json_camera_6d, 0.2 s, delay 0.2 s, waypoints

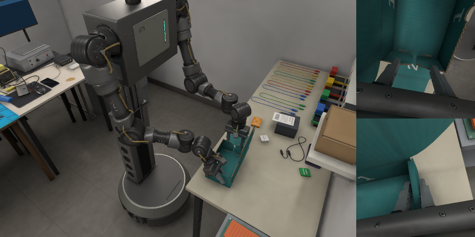R 213 286 1099, 52 78 34, -50 60 -62, 17. L 294 123 1209, 3 75 66, -85 -33 42, 62. Base. Camera 997, -2 -74 -68
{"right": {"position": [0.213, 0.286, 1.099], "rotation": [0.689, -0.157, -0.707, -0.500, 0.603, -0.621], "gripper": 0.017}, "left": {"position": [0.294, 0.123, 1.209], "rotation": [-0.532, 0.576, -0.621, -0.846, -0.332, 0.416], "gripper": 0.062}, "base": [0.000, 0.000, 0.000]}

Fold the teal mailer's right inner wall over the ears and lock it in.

{"right": {"position": [0.214, 0.292, 1.098], "rotation": [0.698, -0.151, -0.700, -0.503, 0.593, -0.629], "gripper": 0.001}, "left": {"position": [0.293, 0.132, 1.219], "rotation": [-0.526, 0.579, -0.623, -0.850, -0.331, 0.410], "gripper": 0.063}, "base": [0.000, 0.000, 0.001]}
